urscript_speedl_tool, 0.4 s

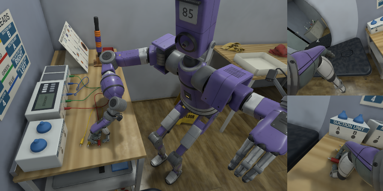R -162 741 484, 9 92 -38, -97 0 -23, 10, tips 18 29 106, 18 65 108, 6 43 74, -10 40 66. L 281 352 219, 0 100 0, 78 0 62, 96, tips 15 12 123, 21 -106 124, 4 -106 125, -13 -107 122. Base. Camera 1517, 5 64 76, 100 -8 0

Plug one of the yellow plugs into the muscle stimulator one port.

speedl(in_tool([0.000, 0.000, 0.000, 0.00, 0.00, 0.00]), a=5) # right
rq_move(245) # right
set_thumb([0.000, 0.000, 0.000]) # right
set_index([0.003, -0.008, 0.000]) # right
set_middle([0.000, 0.000, 0.000]) # right
set_ring([0.000, 0.000, 0.000]) # right
speedl(in_tool([0.000, 0.000, 0.000, 0.00, 0.00, 0.00]), a=5) # left
rq_move(0) # left
set_thumb([0.000, 0.000, 0.000]) # left
set_index([0.000, 0.000, 0.000]) # left
set_middle([0.000, 0.000, 0.000]) # left
set_ring([0.000, 0.000, 0.000]) # left
set_base([0.000, 0.000, 0.000])
